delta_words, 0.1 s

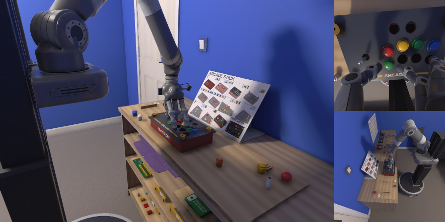R 24 376 877, 0 100 0, 38 0 -93, 36, tips 0 -31 176, 30 108 170, 0 28 178, -30 108 170. Base. Camera 477, 0 36 93, 100 -1 0

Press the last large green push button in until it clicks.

R up 4 near 1 close 9t500504500i500517487m500495500r500517487 B500500500
